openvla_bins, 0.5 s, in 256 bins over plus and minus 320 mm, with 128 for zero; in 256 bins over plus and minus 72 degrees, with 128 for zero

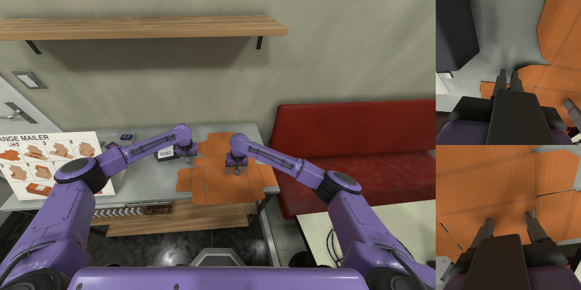R 87 129 741, 0 65 76, 100 -5 4, 69. L -146 85 771, 3 65 76, 100 -6 2, 13. Base. Camera 662, 0 -65 -76

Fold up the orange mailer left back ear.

128 128 128 128 128 128 190 136 121 121 130 150 109 38 128 128 128
